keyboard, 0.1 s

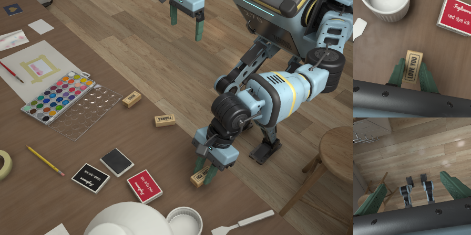R 32 633 981, 0 100 0, -65 0 76, 110. L 71 772 509, -26 94 -19, -63 -1 78, 29. Camera 820, 0 73 68, 100 0 0

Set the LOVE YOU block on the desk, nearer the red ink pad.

L> a2 f6 x29
